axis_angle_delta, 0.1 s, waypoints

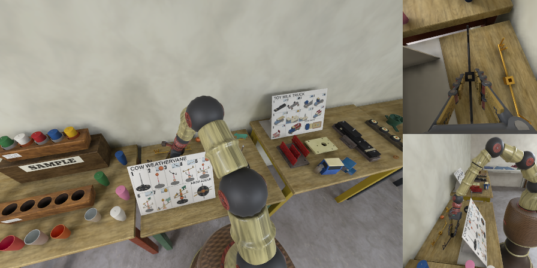R 673 169 832, 15 40 -91, 94 -33 1, 25. Base. Camera 56 168 1737, 63 -23 -74, -33 -94 0

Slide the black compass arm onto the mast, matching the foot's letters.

position: -0.7 -4.5 4.5; rotation: 0.37 0.83 0.41 0.8; gripper: 1.4
base: 0.0 0.0 0.0
